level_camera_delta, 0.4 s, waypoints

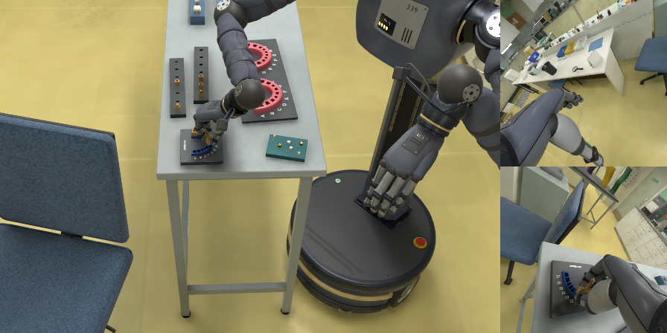R -75 1129 1085, -2 100 0, -89 -2 46, 3, tips 15 33 124, 16 59 125, 6 44 69, -10 41 62, -21 40 56. L 287 844 701, 0 100 0, 73 0 69, 96, tips 15 12 123, 21 -106 124, 4 -106 125, -13 -107 122, -28 -104 102. Base. Camera 1178, 2 75 66, 100 -3 0

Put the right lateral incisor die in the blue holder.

R500503500500500500497t500502499i500498500m500500499r500500500l500500500 L500500500 B500500500
